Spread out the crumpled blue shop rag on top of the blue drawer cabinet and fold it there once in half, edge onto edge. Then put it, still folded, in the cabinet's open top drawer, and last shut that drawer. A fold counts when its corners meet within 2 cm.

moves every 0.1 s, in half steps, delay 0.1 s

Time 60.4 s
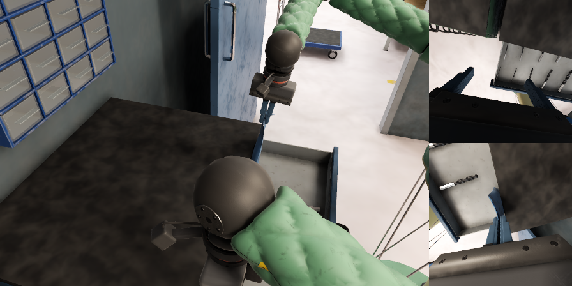C539 R543640440485599505406485530003e601571553 L510621308500600500530500595110e611596237

R570566479505500516500e484518487
R568562479504500514500e480522482
R569564480504500514500e477520479
R569564480504500514500
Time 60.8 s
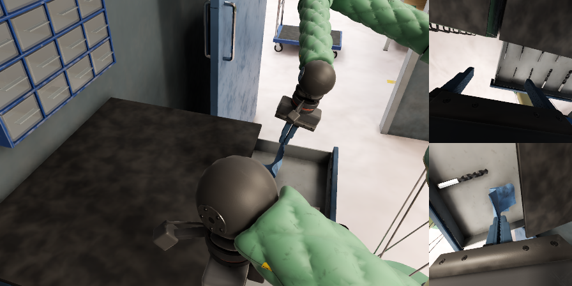C539 R558654435474596508408473529003e599574551 L510621308500600500530500595110e611596237

R569562480504500514500
R569560480505500516500
R568560479505500516500
R561554483504500514500
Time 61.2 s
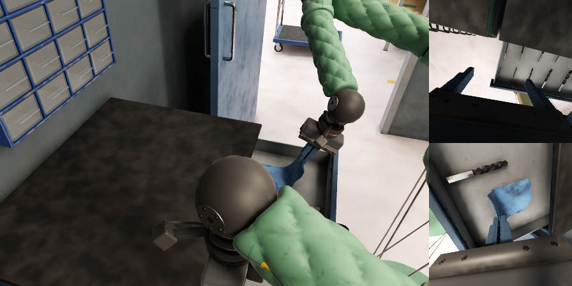C539 R573669431463592512412461528003e592580543 L510621308500600500530500595110e611596237

R541536490
R518514496501500503500
R506502501
hold
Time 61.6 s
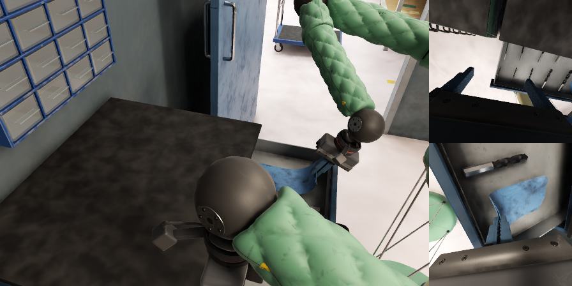C539 R579676429458590513414456527003e589583539 L510621308500600500530500595110e611596237

hold
hold
hold
R480464508498500492500e516482522
R458430516494500481500e535464546
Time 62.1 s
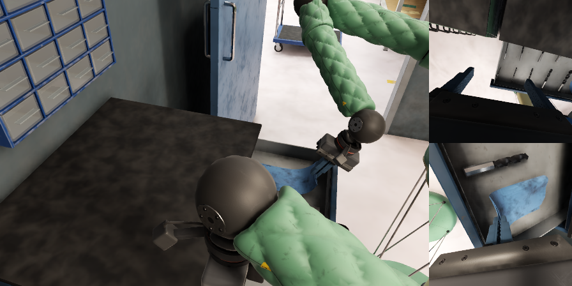C539 R579675429459590513414457527003e590581541 L510621308500600500530500595110e611596237

R448416520492500477500e540466549
R448418520492500477500e534476539
R448416517492500480500
R448412517494500481500
